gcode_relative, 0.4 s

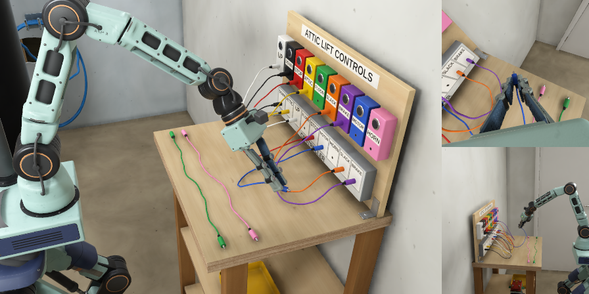R 573 -231 131, 41 -46 -79, -75 -66 0, 13. Base. Camera 159 -1032 823, 27 79 -55, 95 -32 0

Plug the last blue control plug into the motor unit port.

G91 G1 X37.3 Y9.8 Z38.0 A0.0 B0.1 C16.8 S0.4
